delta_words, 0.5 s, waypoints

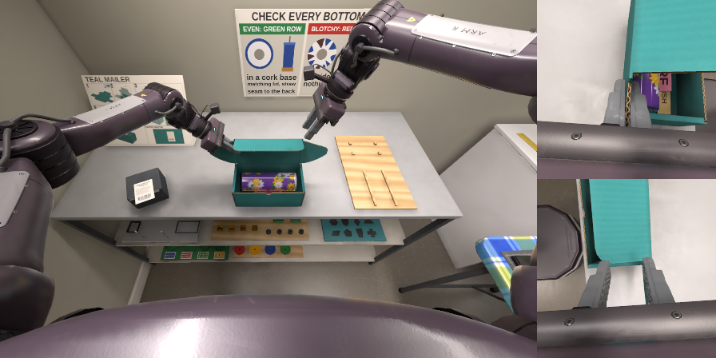R 117 406 463, -38 92 0, -2 -1 100, 35. L -112 524 496, 71 70 -1, 2 -3 -100, 3. Base. Head 0 54. Camera 704, 0 82 58, 100 0 0

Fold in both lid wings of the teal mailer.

R right 95 down 47 away 28 tipaway 4 tipright 2 open 9 L right 0 tipleft 1 open 1 B500500500
